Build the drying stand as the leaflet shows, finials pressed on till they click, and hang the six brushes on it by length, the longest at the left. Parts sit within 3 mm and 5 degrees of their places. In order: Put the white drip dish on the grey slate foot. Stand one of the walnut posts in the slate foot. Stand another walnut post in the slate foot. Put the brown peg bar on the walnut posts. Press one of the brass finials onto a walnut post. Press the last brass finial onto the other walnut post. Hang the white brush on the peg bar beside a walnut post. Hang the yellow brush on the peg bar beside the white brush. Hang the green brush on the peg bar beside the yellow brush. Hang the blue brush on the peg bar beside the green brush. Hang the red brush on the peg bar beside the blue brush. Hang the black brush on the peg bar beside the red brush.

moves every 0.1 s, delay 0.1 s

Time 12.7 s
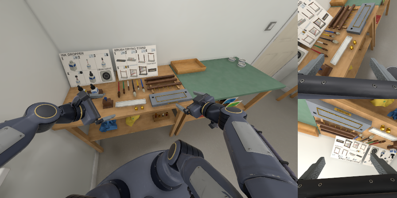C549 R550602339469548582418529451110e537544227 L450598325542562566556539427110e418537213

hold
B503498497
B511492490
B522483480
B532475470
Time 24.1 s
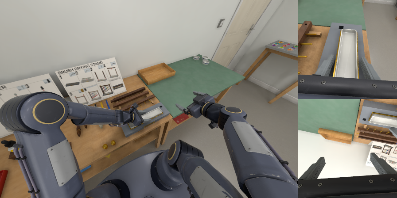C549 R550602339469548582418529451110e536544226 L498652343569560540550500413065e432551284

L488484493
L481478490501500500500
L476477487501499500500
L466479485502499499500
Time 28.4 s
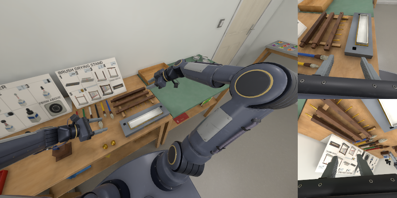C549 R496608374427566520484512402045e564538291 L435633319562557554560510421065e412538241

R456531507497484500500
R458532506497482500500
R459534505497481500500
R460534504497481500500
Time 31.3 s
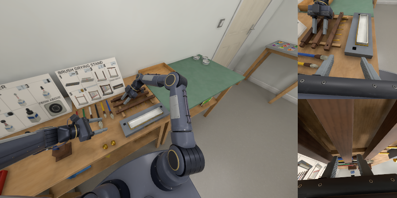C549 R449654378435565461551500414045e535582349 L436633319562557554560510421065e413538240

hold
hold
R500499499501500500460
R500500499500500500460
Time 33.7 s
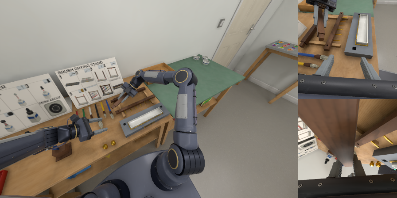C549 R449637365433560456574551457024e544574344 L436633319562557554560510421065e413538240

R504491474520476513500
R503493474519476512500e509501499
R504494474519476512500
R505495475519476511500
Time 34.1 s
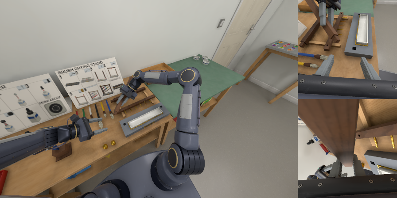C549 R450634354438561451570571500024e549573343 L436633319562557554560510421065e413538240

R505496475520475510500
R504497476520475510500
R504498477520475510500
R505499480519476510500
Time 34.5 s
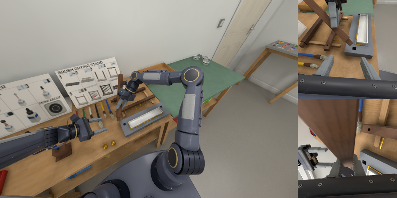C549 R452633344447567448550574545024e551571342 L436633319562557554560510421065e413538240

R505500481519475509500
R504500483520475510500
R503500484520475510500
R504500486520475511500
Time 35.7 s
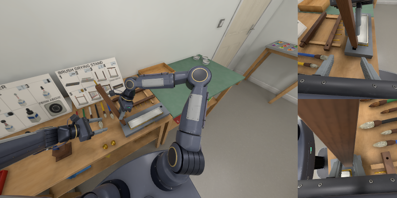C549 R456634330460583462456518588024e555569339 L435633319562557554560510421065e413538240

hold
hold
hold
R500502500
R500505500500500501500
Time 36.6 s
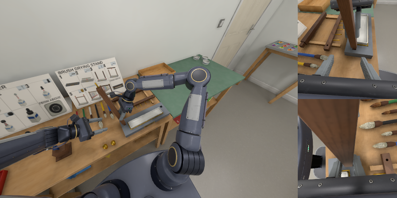C549 R455637330459583463452515586024e555570340 L435633319562557554560510421065e413538240

R500499500501501503500
R502499498502501506500
R504500498502500508500
R504501498502500508500
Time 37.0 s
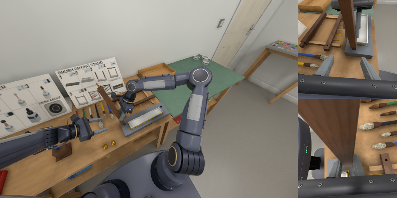C549 R455637330455582465452511587024e556570340 L435633319562557554560510421065e413538240

R504501498502500507500
R504501498502500507500
R505502498502500507500
R505503498502500506500
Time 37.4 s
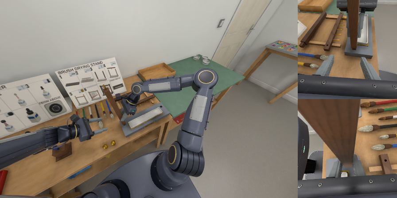C549 R457637329447578466451504587024e562571339 L435633319562557554560510421065e413538241

R504505498501500504500
R503507498501500502500
R502509499
R501508499
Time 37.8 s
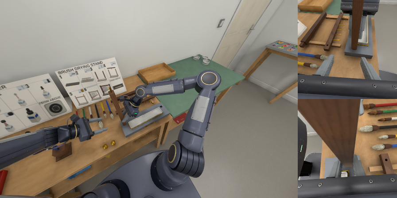C549 R459640329443576468451500587024e567574338 L435633319562557554560510421065e413538240

R501505499500500500500
hold
hold
R500502499500500499526
hold
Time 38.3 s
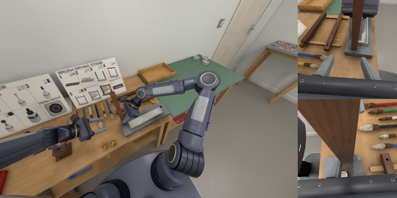C549 R459642329442575468451500587024e567575339 L435633319562557554560510421065e413538241

hold
R500500499
hold
hold
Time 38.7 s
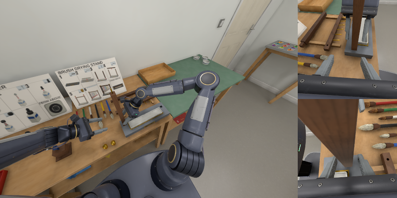C549 R459642329443575468451500587050e566575339 L435633319562557554560510421065e413538240

hold
hold
hold
hold
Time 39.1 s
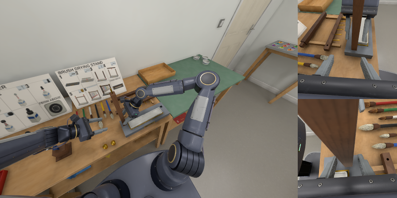C549 R459642329443576468451500587050e566575339 L435633319562557554560510421065e413538240

R507491503
R513483506
R517478508498502499500
R516479509494505497495
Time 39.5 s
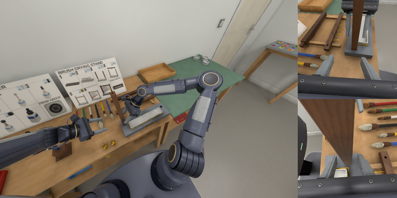C549 R461639330443576468451500587050e569573337 L435633319562557554560510421065e413538240

R513482512488511495500
R510484515482517492500
R507489518478521490500
R504491520476522490500
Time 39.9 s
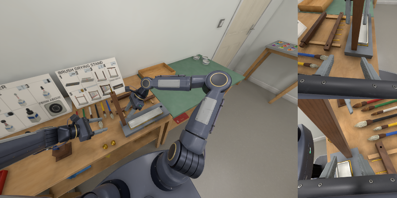C549 R467631336443574465466518592050e573570333 L435633319562557554560510421065e412538241

R501494523475522490500e494507508
R499496525474522490500
R497498526476522490500
R495499526476523489500
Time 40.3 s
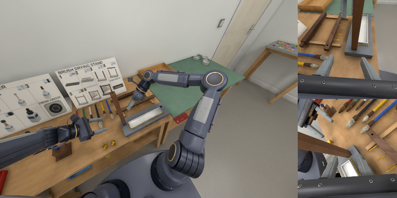C549 R468628346441568457501554584045e570572335 L435633319562557554560510421065e413538240

R493501527476523488500
R491503528477523488500
R490504528477523487500 L500500499
R489504527478524486500
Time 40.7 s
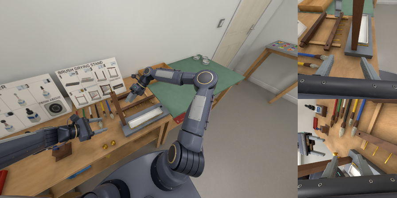C549 R465629358437563454536576555045e564574339 L435633319562557554560510421065e413538240

R488505527478524485500
R487507526479523485500
R486508526478523485500
R485509525479524484500
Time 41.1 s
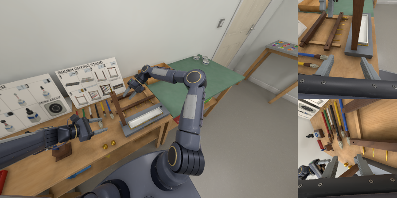C549 R460631369435562456564576512045e554576343 L435633319562557554560510421065e413538240

R486510524479523484500
R485510523479523484500
R485512522479523484500
R484512520479523484500
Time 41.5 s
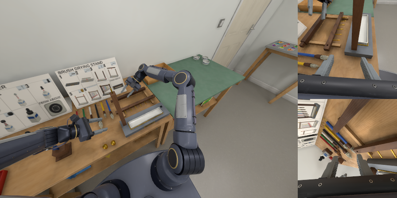C549 R454636380435563458576556466045e543580347 L435633319562557554560510421065e413538240

R486513518479523484500
R486513517480523485500
R488512515482521487500
R490510512484518490500
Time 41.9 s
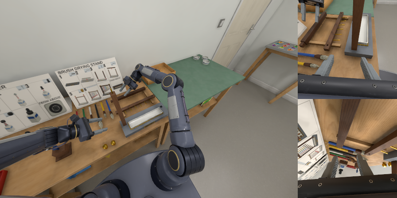C549 R449641388436565459570526433045e530586350 L436633318562557554560510421065e413538240

R494507508489514493500
R496505505493509496500
R498502502497505498500
hold
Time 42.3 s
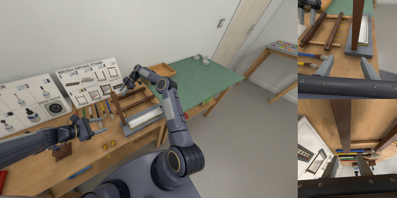C549 R445645393435565461552501415045e525591351 L436633318562557554560510421065e413538240

hold
hold
R498508497
R495517495
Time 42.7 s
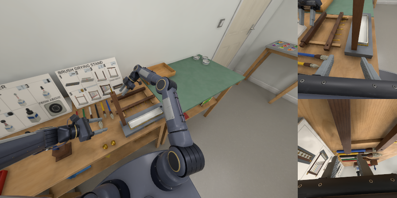C549 R444645393435566462551500414045e524591351 L436633318562557554560510421065e413538240

R493521494
R493520494
R494517495e498513504
R495514496e498513504
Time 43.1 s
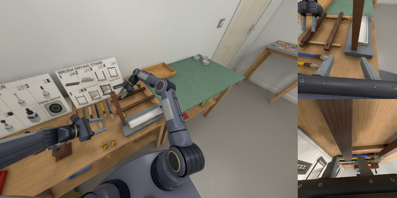C549 R442653391435566462551500414045e523594351 L436633318562557554560510421065e413538240

R498508498e498507502
hold
hold
R500498499500499500460
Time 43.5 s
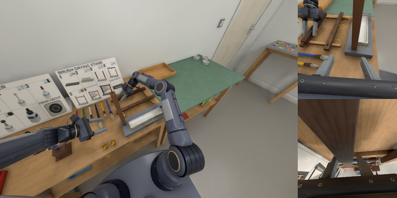C549 R440658390435566462551500414045e523597352 L436633318562557554560510421065e413538240

R500499499500499500460
R500500499500500500460
R501500499500500500460
R501499499500500500472
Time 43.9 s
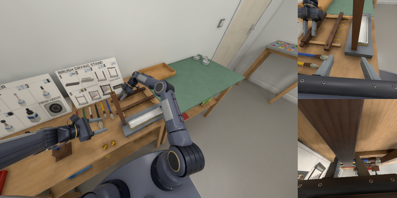C549 R440658390435566461552500414035e523597352 L436633318562557554560510421065e413538240

hold
hold
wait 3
R501489499
R501478498501500501500
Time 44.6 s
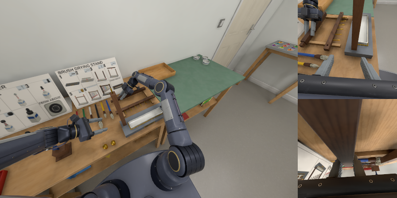C549 R440657390435566461552500414024e523597352 L436633318562557554560510421065e413538240

R505470497504497503500
R512468495507494506500
R522469492511490510500
R530471488515486513500
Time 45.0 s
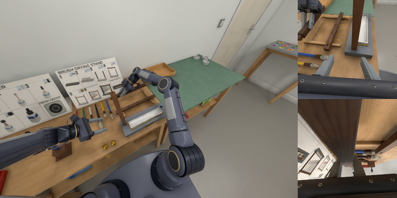C549 R443645389433564462556510418024e527590351 L436633318562557554560510421065e413538240

R538474486518483515500
R542476485520480516500
R545478485521478516500
R544481485521477515500
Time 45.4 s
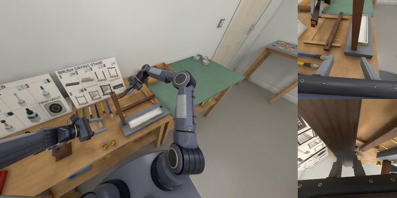C549 R459635383430559461569543442024e545580347 L435633318562557554560510421065e413538240

R544483486520476514500
R544485486520476513500
R543487487520476513500
R543489488521475512500e525500491
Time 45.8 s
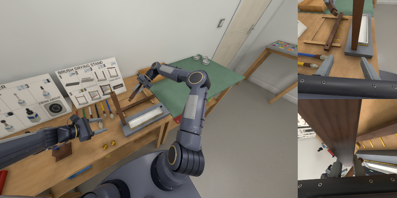C549 R477628378432558455570569483024e560576342 L435633318562557554560510421065e413538240

R541491489520475511500
R540493491521474510500
R537495491521474510500
R536496492521474509500
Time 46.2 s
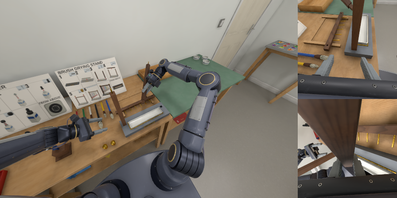C549 R492625374439561450558578524024e569575338 L435633319562557554560510421065e412538240

R534498493520475509500
R532500493521474509500
R529502494521475509500
R526503494521475509500
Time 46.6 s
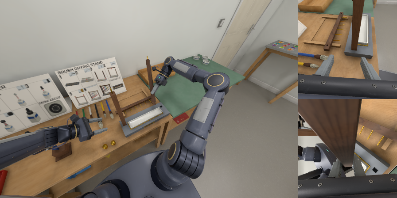C549 R508625371450571449527568569024e575573333 L435633319562557554560510421065e412538240

R522506494521475509500
R519508495521474510500e515502491
R516510495520474510500e516504491
R512511495519475511500e515505492
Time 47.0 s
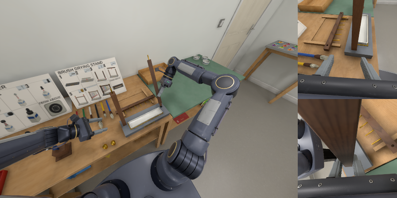C549 R518628369458579455489544589024e581572329 L435633319562557554560510421065e412538240

R508510495517478510500e513504492
R505509495514482508500
R502507495510487506500
R500505496506492505500
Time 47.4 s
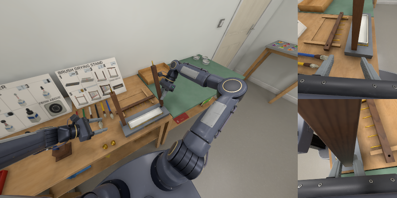C549 R521633367460583462457520588024e587574325 L435633319562557554560510421065e412538241

R500502498503496502500
hold
hold
hold
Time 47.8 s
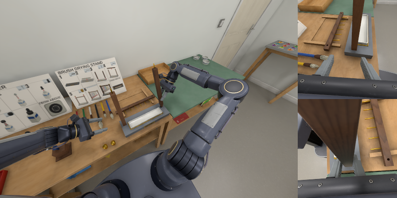C549 R521634367460584463452515586024e588575324 L435633319562557554560510421065e412538241

R500501499500500501500
R500504499
R499505500
R498503500
R497501500
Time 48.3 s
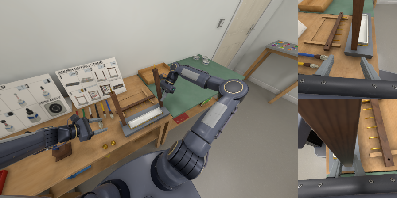C549 R521636367459583463452515586024e589576325 L435633319562557554560510421065e412538241

R497500500501500501500
R500500499501500503500
R502500498502500506500
R504500498502501507500
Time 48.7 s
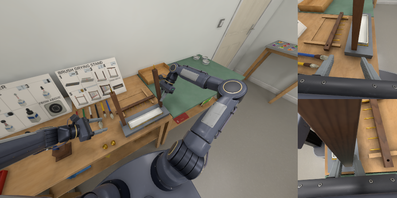C549 R520636367458583463452514586024e589576325 L435633319562557554560510421065e412538241

R504501498502500508500
R504502498502500507500
R504503498502500506500
R504504498502500506500
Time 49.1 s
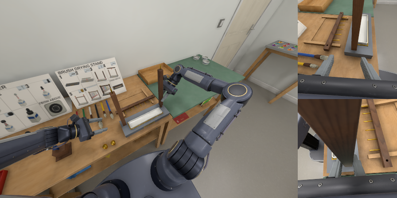C549 R522636367450579465451507587024e593578322 L435633319562557554560510421065e412538241

R504506498502500505500
R502506497502500504500
R502506498501500503500
R501508498
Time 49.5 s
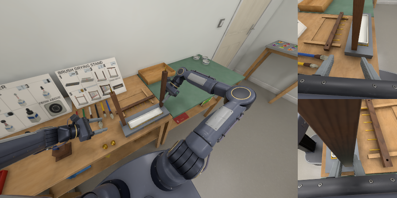C549 R523638366444576467451501587024e597581319 L435633319562557554560510421065e412538241

R501509499
R500505499
hold
hold
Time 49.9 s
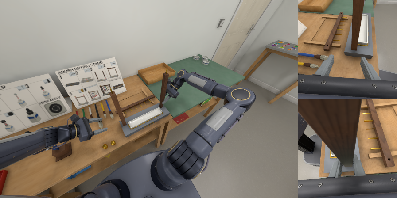C549 R524641366443575467451500587024e598583320 L435633319562557554560510421065e412538241

R500501499500500500526
hold
hold
hold
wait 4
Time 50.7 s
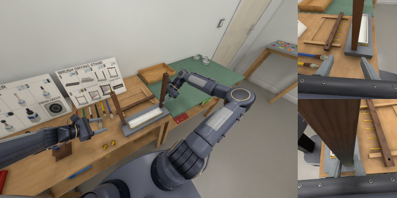C549 R524642366443575467451500587033e598583320 L435633319562557554560510421065e412538241

hold
hold
hold
hold
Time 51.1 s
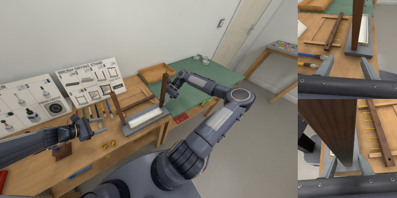C549 R524642366443575467451500587050e598583320 L435633319562557554560510421065e412538241

R505492502
R511484505
R515479508
R518478509500501502500
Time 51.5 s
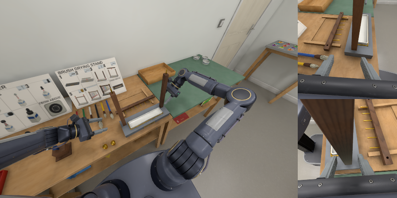C549 R526639367443575467451500587050e598582319 L435633319562557554560510421065e412538241

R523480510499502506500
R528486509497503509500e510514496
R530491508497503509500e511518497
R528495507497503508500
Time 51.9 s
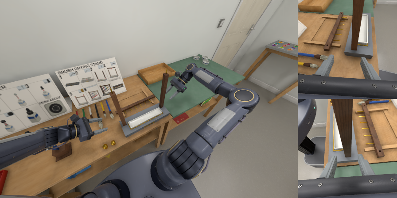C549 R536631372436570468453498588050e600583317 L435633319562557554560510421065e412538241

R524497506498503507500
R521498505499504505500
R518498504500503504500
R514497503500503503500
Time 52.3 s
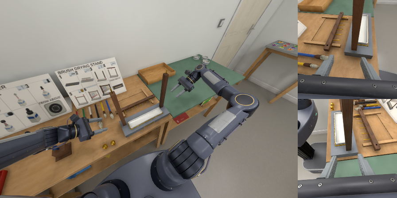C549 R547630375428562469458496591050e603588316 L435633319562557554560510421065e412538240

R507498502
R502498500
R499499499500500500500
hold
